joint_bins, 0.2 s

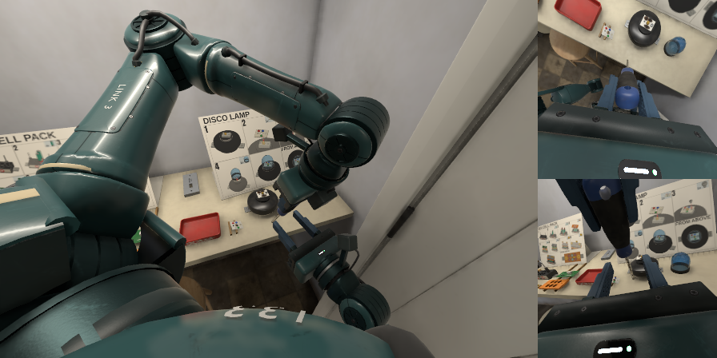R joints 6 9 -50 119 36 -28 -22, 345 154 140, 41 91 0, 91 -41 0, 50. L joints 119 30 -103 126 102 -100 -23, 343 150 215, 16 38 -91, 91 -41 -1, 33. Torso joints 407. Base. Head 33 40. Camera 100 47 494, 64 42 -64, 55 -83 0

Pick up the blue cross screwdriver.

128 128 128 128 128 128 128 116 144 152 123 123 130 129 69 0 128 128 128 128 128 128
